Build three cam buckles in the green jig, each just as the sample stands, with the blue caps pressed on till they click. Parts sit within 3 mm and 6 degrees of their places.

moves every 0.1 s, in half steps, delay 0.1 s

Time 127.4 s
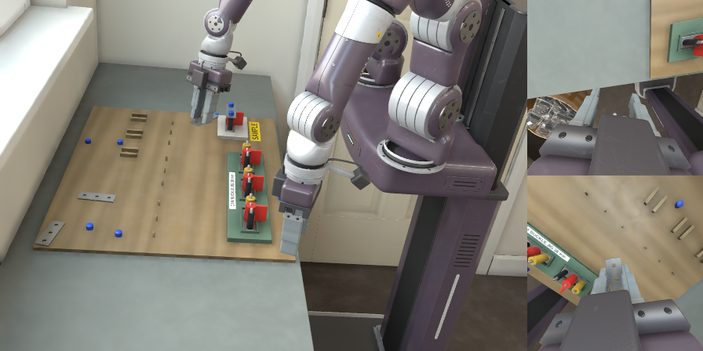C531 R480661575488598484417499556025e526549591 L526653454500600500532500595055e557539480

R566498397498448499500
R568498398498450499500
R565496399498456499500
R562498404498462499500
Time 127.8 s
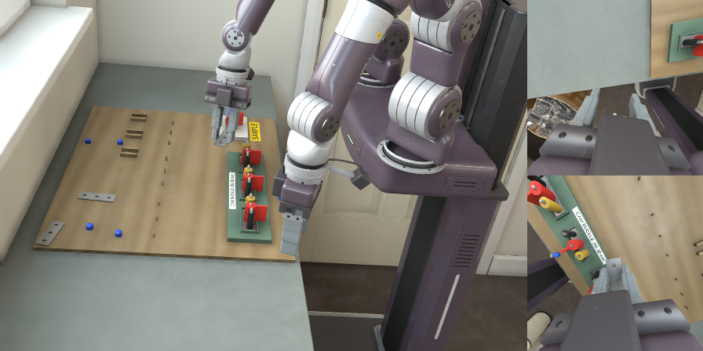C531 R494661552495598481402499521025e532547579 L526653454500600500532500595055e557539480

R555498412498468499500
R545498427498476499500
R536498445497484501500
R525498464497490501500
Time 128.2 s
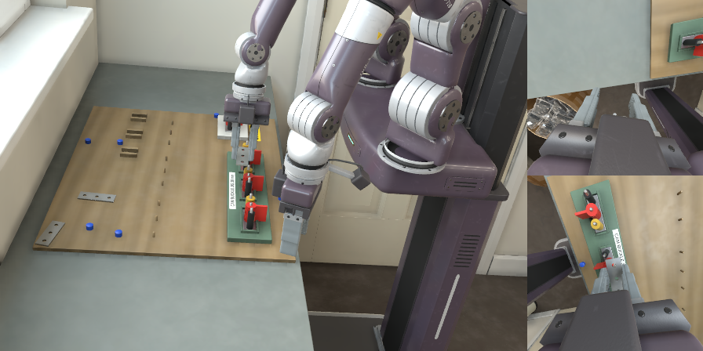C531 R505661534500598481400500500025e537547568 L526653454500600500532500595055e557539480

R515498479
R508498491
hold
hold
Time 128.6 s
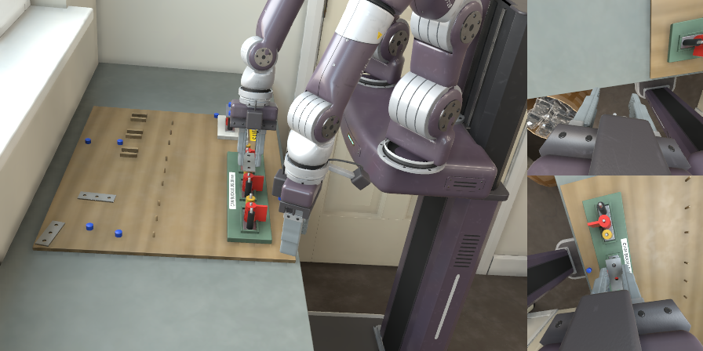C531 R507660530500598480400500497025e539547565 L526653454500600500532500595055e557539480

hold
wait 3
R503504507
R504512509500498500500
R504518509501498498500
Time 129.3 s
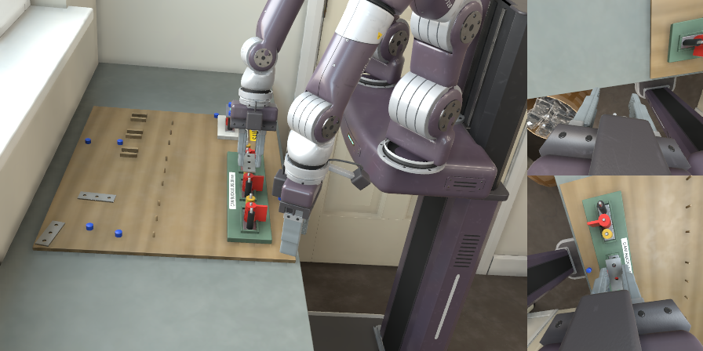C531 R508661530500598480400500496025e538548565 L526653454500600500532500595055e557539480

R505520510
R505520510
R503518507 L503498502
R501512503
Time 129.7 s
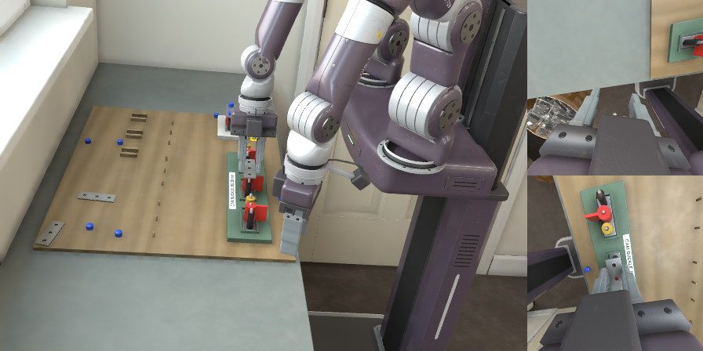C531 R508666532502598480400501496025e536550564 L526653454500600500532500595055e557539480

R503506502
R503502502
hold
hold
R501502503
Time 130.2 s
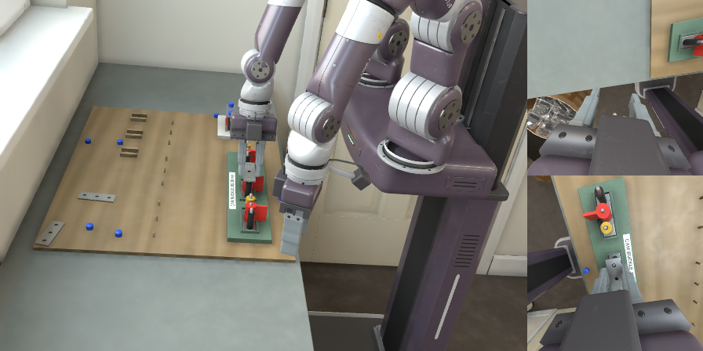C531 R508668532501598480400501496025e535552564 L527653454500600500532500595055e557539480

R501508503
R502508501
R502504501
hold
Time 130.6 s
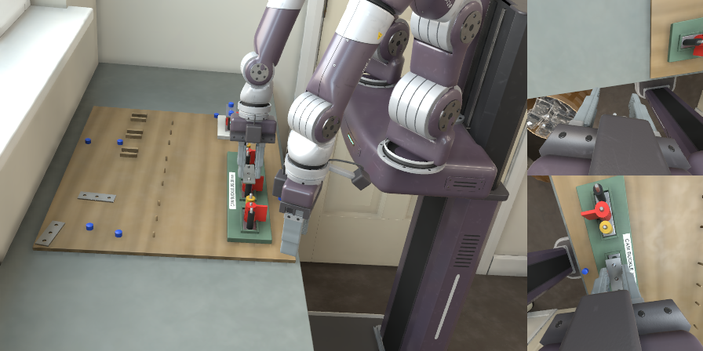C531 R508670532502598480400501496025e535553563 L527653454500600500532500595055e557539480

hold
R502500504500500500511
hold
hold
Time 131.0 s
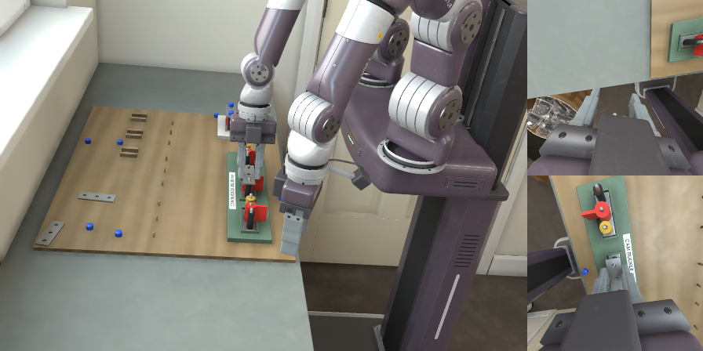C531 R508670532501598480400501496029e535553563 L527653454500600500532500595055e557539480

hold
hold
hold
R502484501 L486498508500500500535
R503466507500502500500 L466500514501500503500
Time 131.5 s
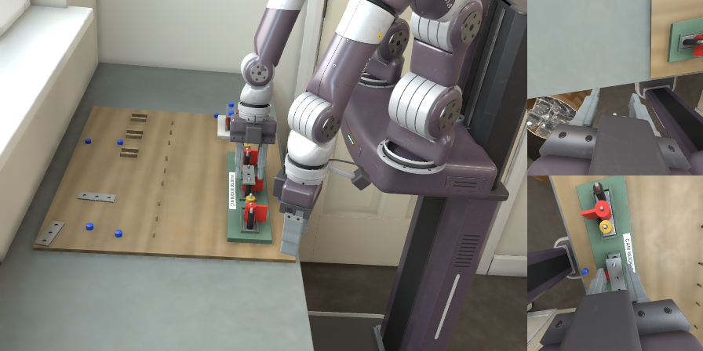C531 R508670532502598480400501496036e534553563 L526653454500600500532500595057e557539480

R504458535502510501500 L438504520501498506500
R507458568504520500500 L412506528504496509500
R510468593506526499500 L395506534504496512500
R513482609506532499500 L391506536505496515500
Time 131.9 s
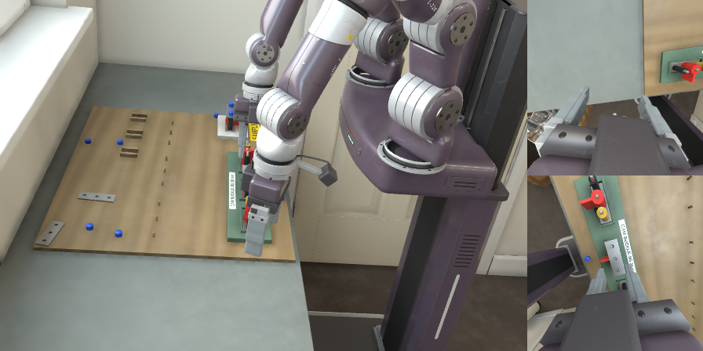C531 R509661542499598482400500506036e539546569 L510654459495600502530500595090e550542480

R516490615506538499500 L386508535506496518500
R517492614508540498500 L387506534505494519500
R517492617509542496500 L386506535503494521500
R516490615509544496500 L386506535503494521500
